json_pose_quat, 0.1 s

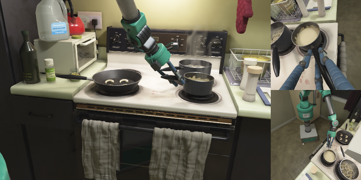R 956 207 95, 60 -28 -75, -13 -96 25, 30. Camera 112 -463 476, 60 70 -38, 76 -65 1
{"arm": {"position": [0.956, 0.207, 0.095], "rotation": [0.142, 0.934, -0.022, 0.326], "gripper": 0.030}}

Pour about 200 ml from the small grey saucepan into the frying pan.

{"arm": {"position": [0.957, 0.208, 0.130], "rotation": [0.143, 0.931, -0.023, 0.335], "gripper": 0.020}}
